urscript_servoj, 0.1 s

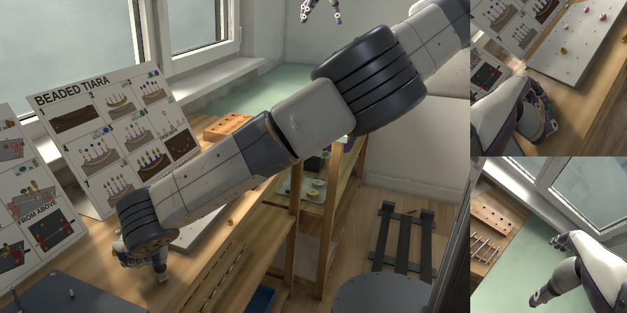R joints 117 78 -92 134 -99 84 -123, 431 -281 356, 0 0 -100, 100 0 0, 96, tips 15 -12 123, 21 106 124, 4 106 125, -13 107 122, -28 104 102. L joints 61 75 -101 56 155 -45 -84, 470 586 -4, -5 -9 -99, -87 50 0, 1, tips 18 -34 106, 19 -58 107, 6 -43 66, -10 -40 59, -21 -40 54. Torso joints 706. Base. Camera 113 969 475, 41 -80 -44, -89 -45 -1
servoj([2.0505, 1.3529, -1.6017, 2.3430, -1.7315, 1.4578, -2.1423]) # right
rq_move(0) # right
set_thumb([0.015, -0.012, 0.123]) # right
set_index([0.021, 0.106, 0.124]) # right
set_middle([0.004, 0.106, 0.125]) # right
set_ring([-0.013, 0.107, 0.122]) # right
set_little([-0.028, 0.104, 0.102]) # right
servoj([1.0690, 1.3046, -1.7567, 0.9851, 2.7086, -0.7885, -1.4590]) # left
rq_move(252) # left
set_thumb([0.018, -0.034, 0.106]) # left
set_index([0.019, -0.058, 0.107]) # left
set_middle([0.006, -0.043, 0.066]) # left
set_ring([-0.010, -0.040, 0.059]) # left
set_little([-0.021, -0.040, 0.054]) # left
set_torso([0.706])
set_base([0.000, 0.000, 0.0000])

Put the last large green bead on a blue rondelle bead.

servoj([1.0830, 1.3148, -1.7567, 0.9979, 2.6913, -0.7915, -1.4423]) # left
rq_move(255) # left
set_thumb([0.019, -0.038, 0.104]) # left
set_index([0.020, -0.053, 0.106]) # left
set_middle([0.006, -0.043, 0.064]) # left
set_ring([-0.010, -0.041, 0.056]) # left
set_little([-0.021, -0.041, 0.052]) # left
set_base([0.000, 0.000, 0.0002])
